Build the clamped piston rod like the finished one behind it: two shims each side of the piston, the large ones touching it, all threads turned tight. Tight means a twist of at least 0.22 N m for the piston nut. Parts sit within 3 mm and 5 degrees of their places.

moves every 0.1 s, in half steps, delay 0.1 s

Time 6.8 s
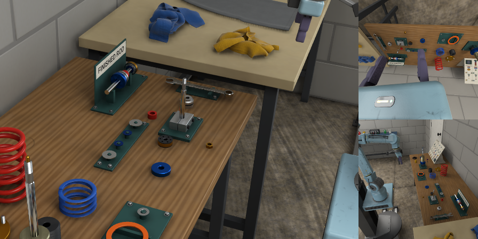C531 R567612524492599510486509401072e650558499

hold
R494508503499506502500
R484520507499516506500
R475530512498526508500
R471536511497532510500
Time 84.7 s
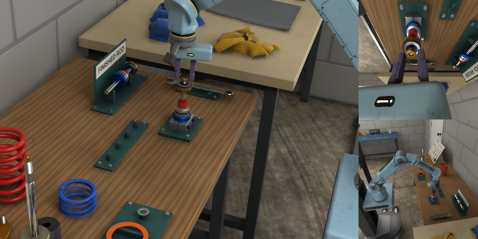C531 R511674596500600500400500500026e576584564

R505500487500384500500
R508500490500386500500e523502529
R508500493501386498500e524504531
R510500494501388498500
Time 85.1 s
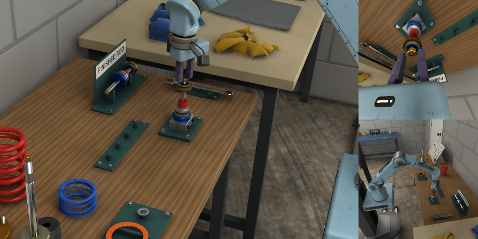C531 R513674594499600500437500423026e580584570

R512500495500388500500
R513500498500390500500
R512500502500392500500
R510500503500396500500
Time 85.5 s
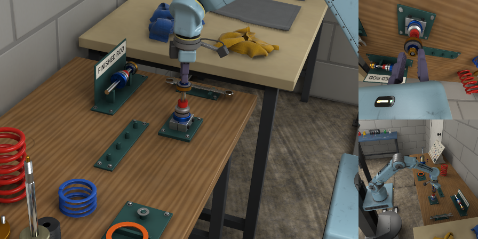C531 R515674593500600500518500402026e585585575

R509500505500396500500
R508500507501396498500e517514532
R508502511501398498500
R505502512500400500500
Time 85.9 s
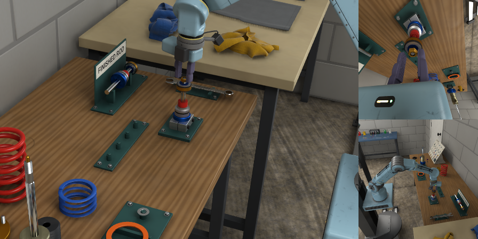C531 R517674594500600500583500444026e589587581

R501500510498398499500e517522532
R501500510498396499500e522542555
R499502511500398500500e527562572
R497500510500404500500e519560561
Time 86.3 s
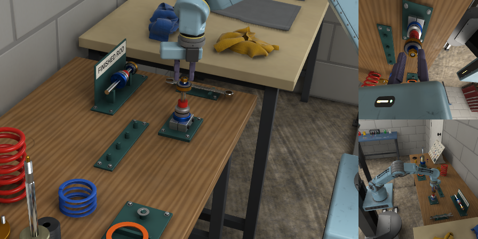C531 R518674596500600500599500517026e593592590

R493502505500418500474e503538531
R493502501500446500500
R496502500500478500500
hold
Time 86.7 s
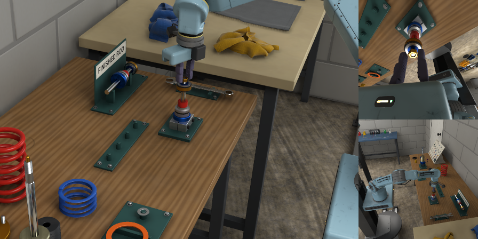C531 R517674597500600500572500570019e595601598

hold
hold
hold
hold
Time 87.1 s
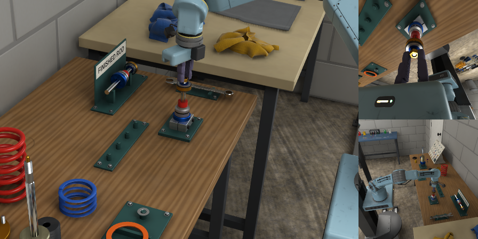C531 R516674597500600500570500571016e594601598

R503502499500530500500
R502502496500562500500
R503502495500588500500e486462463
R501502494500602500500e474436431
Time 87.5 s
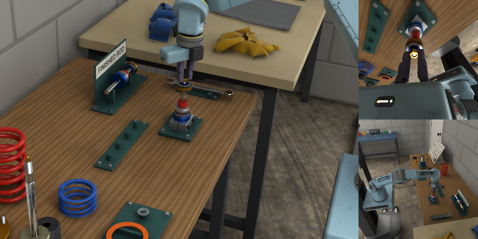C531 R517674597500600500588500547016e594600597

R499502493500608500500e472442430
R497502494500602500500
R497502494500602500500
R494502494500606500500
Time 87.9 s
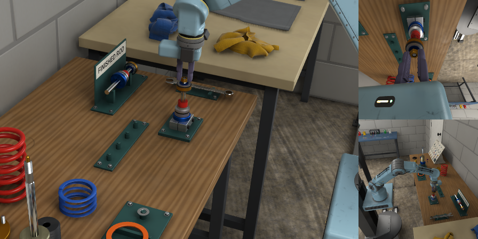C531 R517675595500600499595500470016e590589585

R491502495500606500500
R490502497500606500500
R489502499500606500500
R488502500500606500500e483496477
